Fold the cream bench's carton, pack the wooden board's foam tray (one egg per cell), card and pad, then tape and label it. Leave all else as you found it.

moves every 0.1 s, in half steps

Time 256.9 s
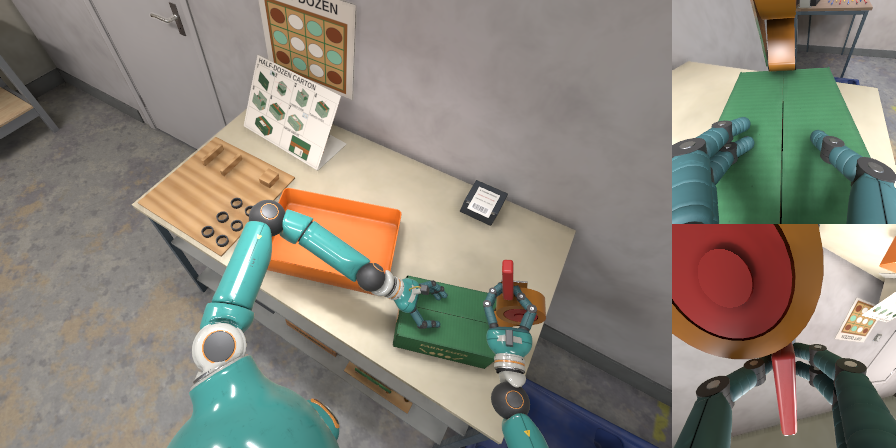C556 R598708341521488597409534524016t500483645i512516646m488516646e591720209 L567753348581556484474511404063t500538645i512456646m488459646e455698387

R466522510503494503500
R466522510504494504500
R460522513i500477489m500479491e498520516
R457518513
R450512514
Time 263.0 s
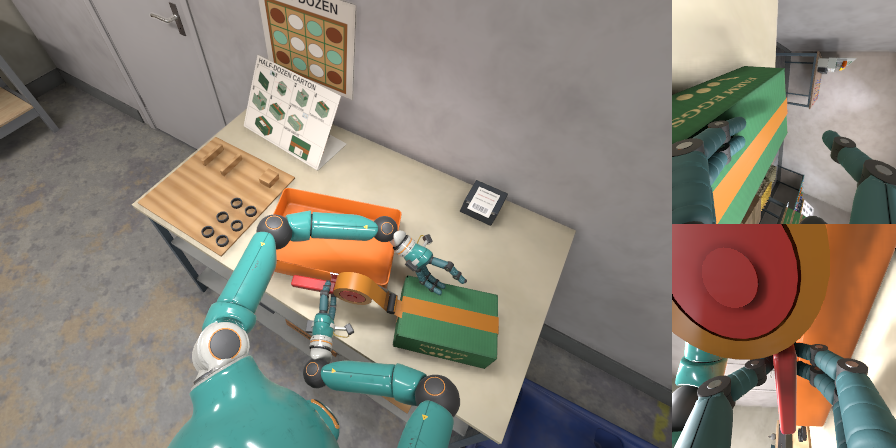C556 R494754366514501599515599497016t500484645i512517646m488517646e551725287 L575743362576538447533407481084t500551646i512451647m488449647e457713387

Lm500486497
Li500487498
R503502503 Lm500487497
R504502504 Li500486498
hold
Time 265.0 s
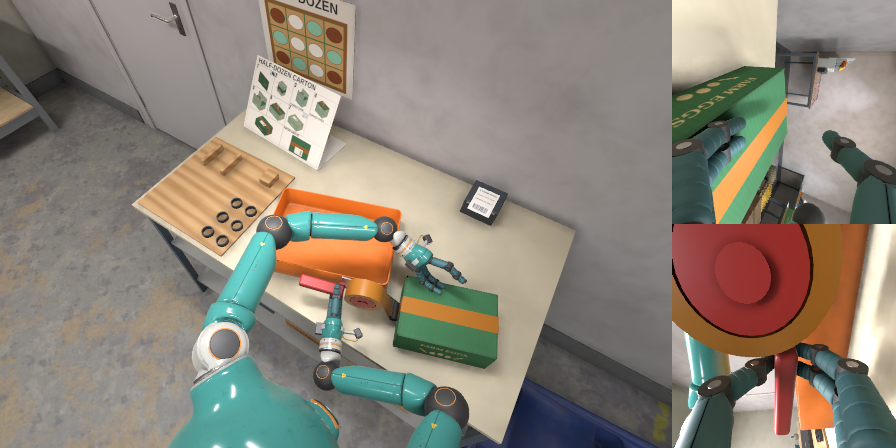C556 R500758365513500599497600500016t500484645i512518647m488516646e557731282 L575743362576538447533407481084t500552646i512450647m488450647e457713387

R510502502
Lm500487498
R510500502500502497500 Li500484497
R514488500503502506500
R521476499502500514500 Li500484497
R524470499504500518500
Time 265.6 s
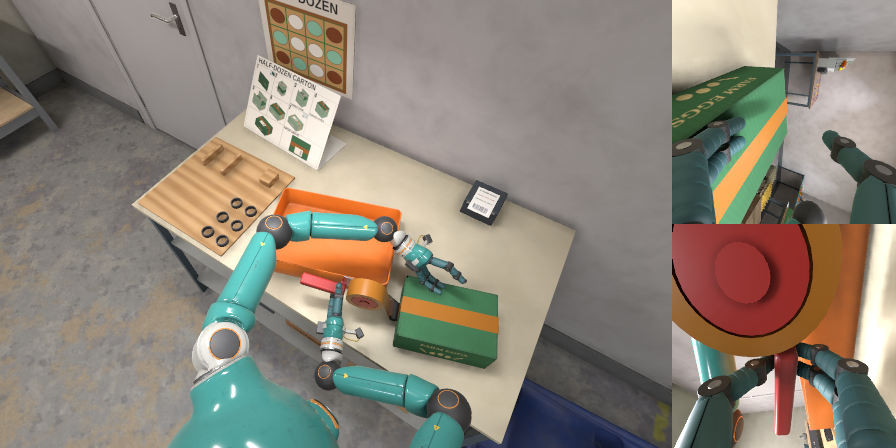C556 R501755365513499599489599502016t500484645i512518647m488516646e559731281 L575743362576538447533407481085t500552646i512450647m488449647e457713387

R524470499505502520500 Li500484497m500488498
R523468501504502518500e519492488
R521468499504502518500e517490489
R521468499507500519500e517494486
R521470499507500519500e516498485 Lm500489498
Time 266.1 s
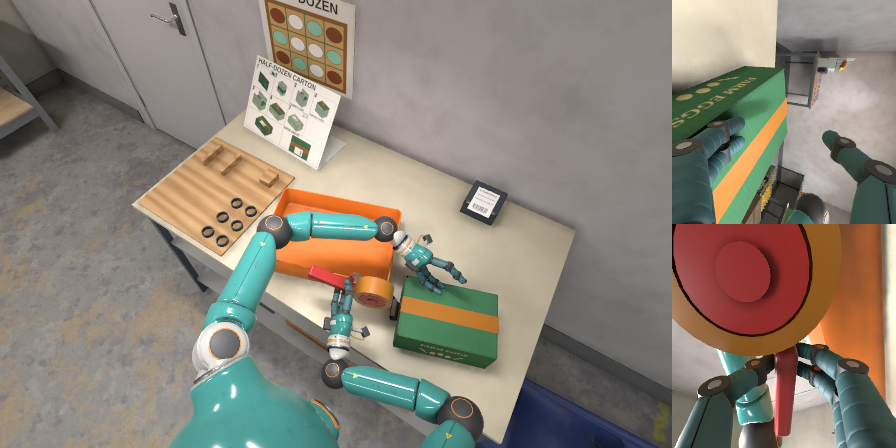C556 R506747364514497599468594508016t500484645i512518647m488516646e564731276 L575743362576538447533407481085t500551646i512450647m488449647e457713387

R523472498504500518500t500524489i500472486e517498483 Li500484496
R524474496504500518500e519498482
R527476496505500517500e519498482
R527476496505500517500e519498482 Lm500489498
R528478495505502517500e517500481 Lm500490498
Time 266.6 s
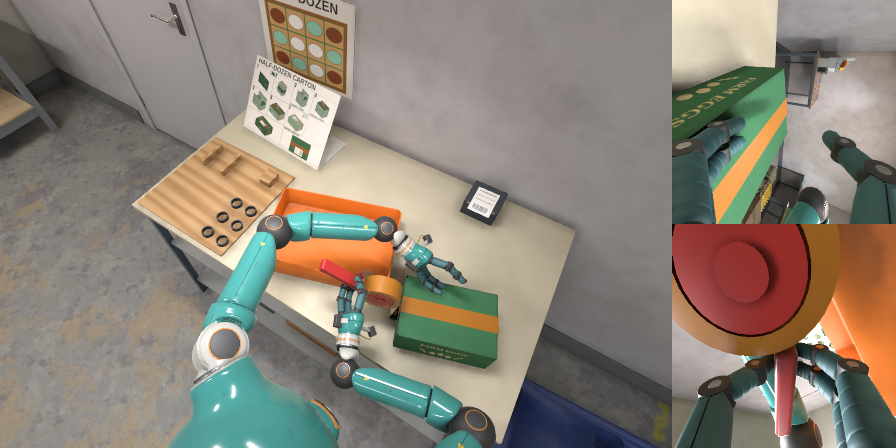C556 R512740363515495599450585512016t500484645i512518647m488516646e569731271 L575743362576538447533407481085t500551646i512450647m488449647e457713387

R527478494505502517500e516500479
R527480496504500516500e516500479
R527478496504500516500e519500479
R528478495504500518500e517500481
R526480495504500516500e515498481
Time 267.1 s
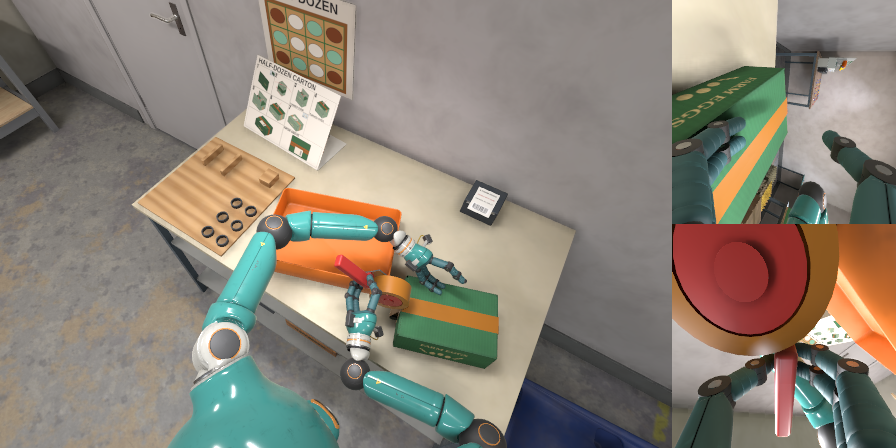C556 R519734361517493598434573517016t500484645i512518647m488516646e573732265 L575743362576538447533407481084t500551646i512450647m488449647e457713387

R514488498503500509500e509498489
Re503496497
R503500503
Li500483497
hold
Lm500490499
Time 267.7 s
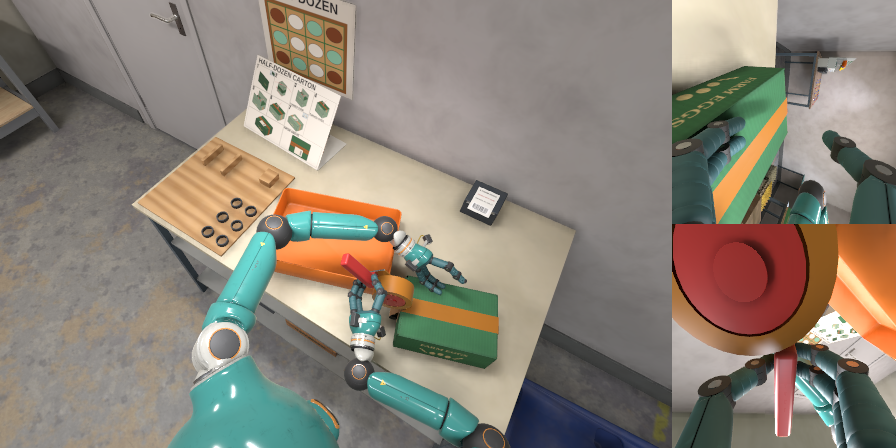C556 R521732360517492598430569518016t500484645i512518647m488516646e574732264 L575743362576538447533407481085t500551646i512450647m488449647e457713387

R487496501499500493500 L496510501
R462490500497500489500 L496484501i500483496
R445476500496500487500 L488454514m500492498
R446458499497500489500 L479424533m500500499
R460436499e482460536 L471414547i500507502m500507501e476454506
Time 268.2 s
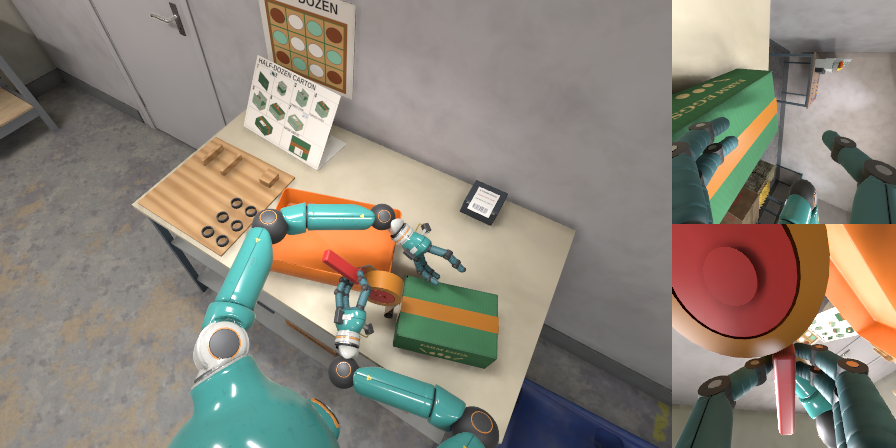C556 R510725360516492598436575517016t500484645i512517646m488516646e569729271 L572731367576538447533407482096t500551646i512434643m488442646e454708387

R480414500e491446528 L465422559i500514503m500508501
R507410496500500497500e513442505 L453438561i500514503
R540428487499498496500e537442473 L439458555
R570450478496498493500e559446441 L424480548
R587462470495496489500e566450415 L411494540
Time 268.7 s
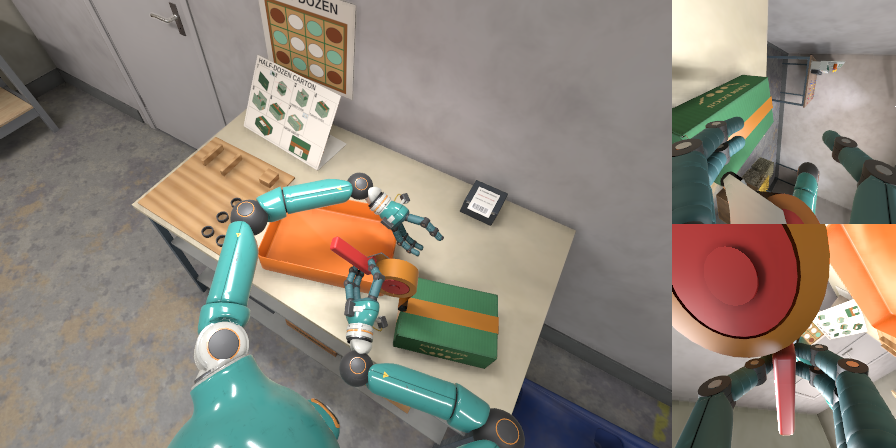C556 R520706357515494599438577514016t500484645i512517646m488516646e576715268 L555719382576537447533407482086t500552646i512449647m488449647e442700389

R596468467493496487500e568450397 L404502536
R597472466493496487500e559450388 L404506530
R596474464492496488500 L400508523
R593476458492496488500 L398506517
R587482453492498488500 L396506510
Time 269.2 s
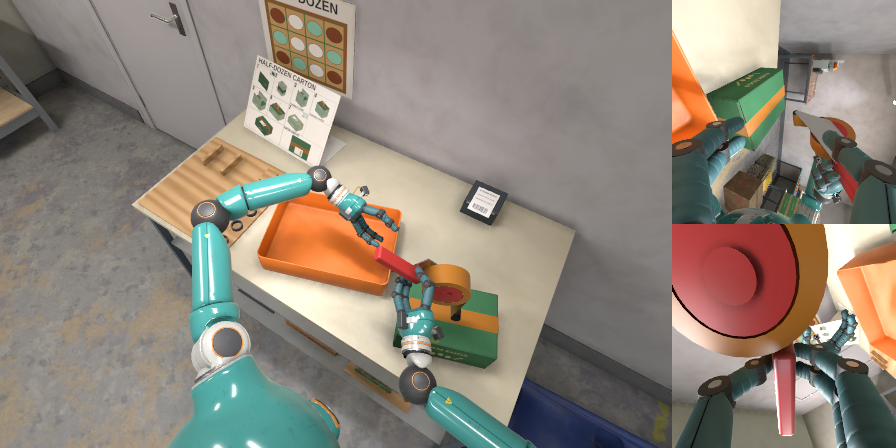C556 R546699346511500599445583506016t500484645i512517646m488516646e590702237 L527720389576537447532407482085t500552646i512449647m488449647e419697387

R585486444493498487500 L394508504
R581490437493496487500 L394510499
R580496430490496487500 L397508490
R577498427490498487500 L406508479
R577500424492498488500 L420508468
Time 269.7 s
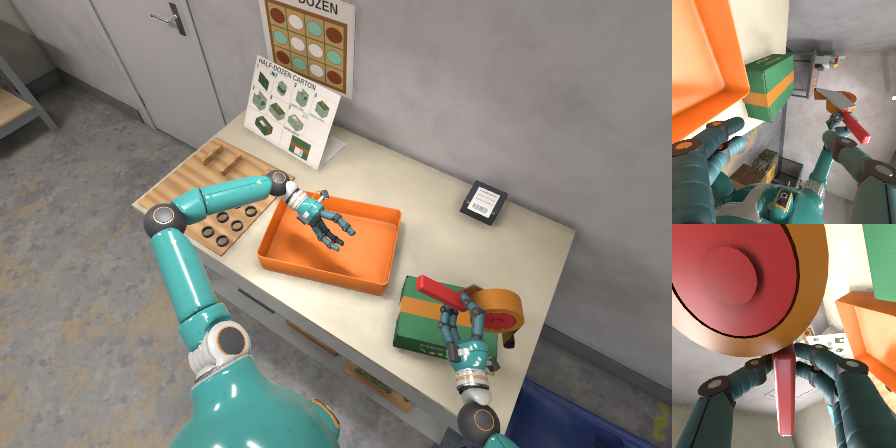C556 R568697327508506599453588499016t500484645i512517646m488516646e590693202 L500722386576537447532407482085t500552646i512449647m488449647e397687377

R575502423492496488500 L437508460
R575500425492496488500 L452506455500502503500
R561500439493498490500 L468504464
R536498463496500493500 L488502484
R520500481497500494500
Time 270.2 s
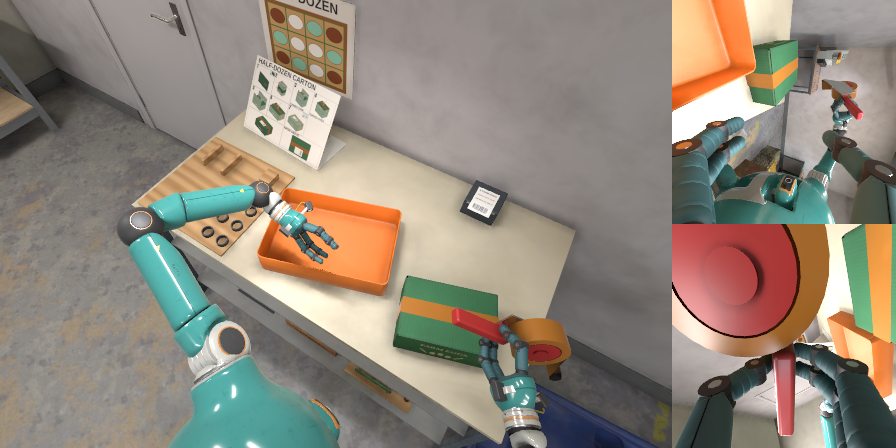C556 R584697311507511599459591493016t500484645i512517646m488516646e579686179 L491723378576538447533407482085t500552646i512449647m488449647e389679368

R516500488 L500502503
R514502486497498497500
R515500483
R515498483499500496500
R514500486497500494500
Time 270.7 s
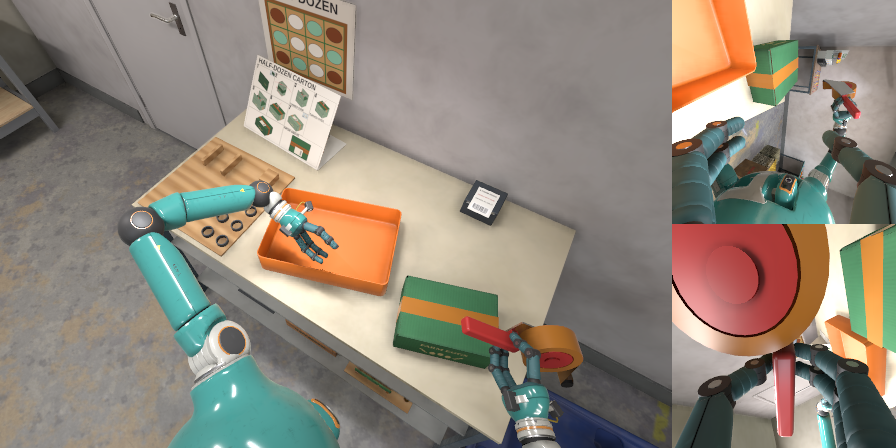C556 R588697307506512599461592491016t500484645i512516646m488516646e576684176 L491723378576538446533407482085t500552646i512449647m488449647e389679368

R514500486
R515500483499500496500
R517502481496500496500e485488490
R519504479496498496500e485486490
R519506476494498494500e486494486
